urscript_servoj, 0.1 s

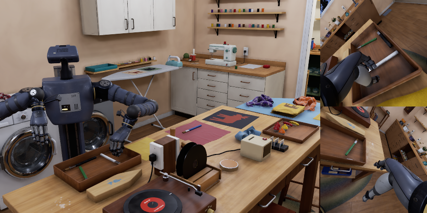R joints 80 45 -60 126 60 -103 69, 485 -153 152, 0 0 -100, 100 0 0, 96, tips 15 -12 123, 21 106 124, 4 106 125, -13 107 122, -28 104 102. L joints 66 49 -58 94 91 -70 -26, 563 187 47, 0 0 -100, -43 90 0, 26, tips 15 -26 124, 20 -67 125, 4 -67 125, -13 -68 122, -27 -70 110. Torso joints 618. Base. Camera 1966 -92 734, -90 33 -30, 35 94 -2
servoj([1.3933, 0.7831, -1.0462, 2.1945, 1.0516, -1.7899, 1.2011]) # right
rq_move(0) # right
set_thumb([0.015, -0.012, 0.123]) # right
set_index([0.021, 0.106, 0.124]) # right
set_middle([0.004, 0.106, 0.125]) # right
set_ring([-0.013, 0.107, 0.122]) # right
set_little([-0.028, 0.104, 0.102]) # right
servoj([1.1515, 0.8540, -1.0183, 1.6403, 1.5897, -1.2265, -0.4621]) # left
rq_move(186) # left
set_thumb([0.015, -0.026, 0.124]) # left
set_index([0.020, -0.067, 0.125]) # left
set_middle([0.004, -0.067, 0.125]) # left
set_ring([-0.013, -0.068, 0.122]) # left
set_little([-0.027, -0.070, 0.110]) # left
set_torso([0.618])
set_base([0.000, 0.000, 0.0000])

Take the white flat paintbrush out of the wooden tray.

servoj([1.1559, 0.8381, -1.0205, 1.6343, 1.5889, -1.2323, -0.4663]) # left
rq_move(185) # left
set_index([0.020, -0.068, 0.125]) # left
set_ring([-0.013, -0.067, 0.122]) # left
